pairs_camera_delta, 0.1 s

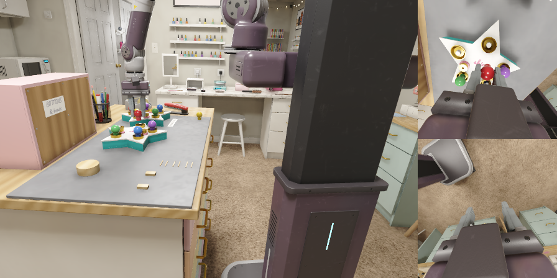R 507 -191 1047, -2 94 34, 13 -34 93, 63. L -272 -99 931, -2 94 34, 100 -1 9, 29. Base. Camera 348, 2 -94 -35

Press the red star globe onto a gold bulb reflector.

R: position x=+0 y=+0 z=+0 rotation rx=+0.1 ry=+0.0 rz=+0.0 | L: position x=-7 y=-1 z=+39 rotation rx=+0.5 ry=-0.1 rz=+0.2 grip=-14 | base forward=+0 left=+0 turn_left=+0.0
